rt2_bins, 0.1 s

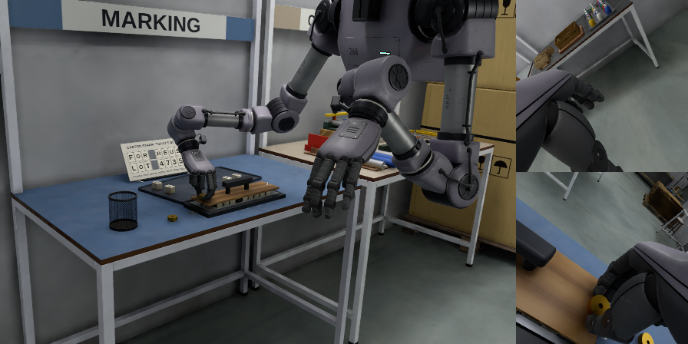R 371 -364 53, 1 0 -100, -34 94 0, 24, tips 15 27 124, 22 65 125, 5 67 125, -11 40 66, -27 38 59. L 380 331 260, 1 0 -100, -91 -42 -1, 96, tips 15 12 123, 26 -105 124, 5 -106 125, -16 -106 122, -40 -102 103. Base. Camera 812 952 501, -41 -87 -26, -91 41 5

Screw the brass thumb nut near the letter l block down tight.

0 128 128 128 128 128 128 233 128 125 128 128 130 128 128 127 128 128 128 128 128 128 128 128 128 128 128 128 128 0 128 128 128 128 128 128 128 128 128 128 128 128 128 128 128 128 128 128
